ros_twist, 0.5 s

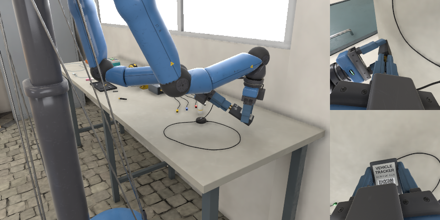R 528 -243 68, -5 9 -99, -82 -58 -1, 54. L 473 -188 105, 50 -71 -51, 16 65 -75, 7. Base. Camera -197 -911 477, 45 81 -37, 86 -50 -4

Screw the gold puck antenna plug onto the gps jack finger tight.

right_twist: {linear: {x: 0.000, y: 0.000, z: 0.000}, angular: {x: 0.00, y: 0.00, z: 0.00}}
right_gripper: {position: 0.045}
left_twist: {linear: {x: 0.000, y: -0.001, z: 0.000}, angular: {x: -0.12, y: 0.16, z: 0.11}}
left_gripper: {position: 0.022}
cmd_vel: {linear: {x: 0.000, y: 0.000}, angular: {z: 0.000}}
